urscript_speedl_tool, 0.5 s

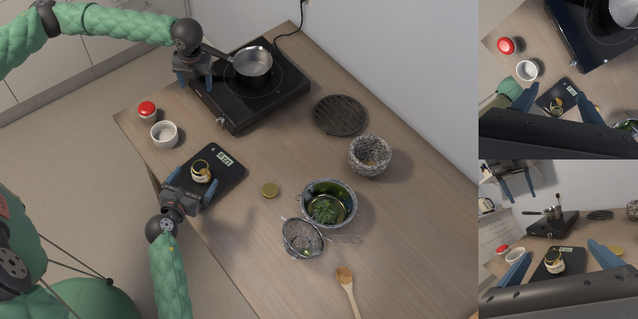R -183 1295 775, 38 21 90, 92 0 -39, 110. L -185 1200 1045, 0 100 0, 98 0 -18, 72. Camera 1450, -4 84 54, 100 4 0

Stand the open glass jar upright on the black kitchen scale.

speedl(in_tool([-0.098, -0.048, 0.043, 0.00, 0.00, -0.02]), a=5) # right
rq_move(1) # right
speedl(in_tool([0.002, -0.002, 0.000, 0.00, 0.00, 0.00]), a=5) # left
rq_move(87) # left
